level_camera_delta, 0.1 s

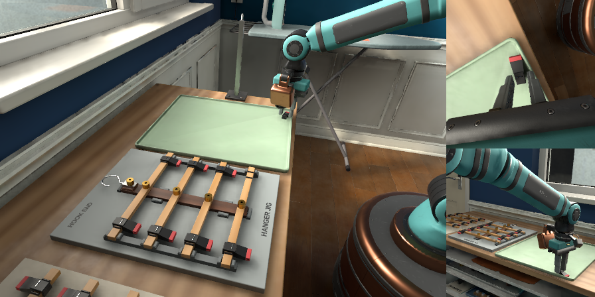R 237 439 917, 0 100 0, 88 0 -47, 25. Base. Camera 467, 2 55 84, 100 -4 0

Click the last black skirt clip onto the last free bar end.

R500499500500500500475
